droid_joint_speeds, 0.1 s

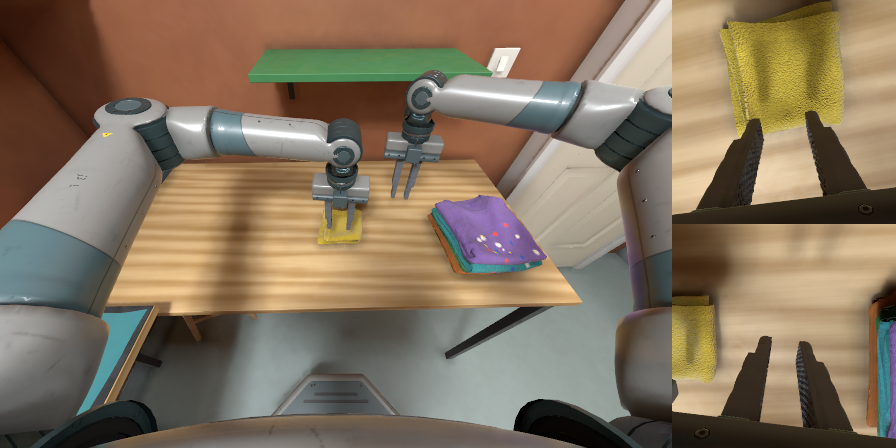R joints 99 35 -98 96 100 -88 -111, 624 -186 126, -5 1 -100, -17 -99 0, 25. L joints 93 15 -96 105 86 -86 87, 551 -10 76, 9 2 -100, -7 -100 -3, 42. Torso joints 633. Base. Head 0 49. Camera 134 -1 555, 66 0 -75, 0 -100 0

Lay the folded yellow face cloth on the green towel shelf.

[0.08, 0.37, 0.04, 0.28, -0.04, -0.06, 0.16, 0.80, -0.01, -0.23, -0.04, -0.29, 0.07, -0.11, -0.01, 0.67, 0.000, 0.000, 0.000, 0.00, 0.00, 0.00]
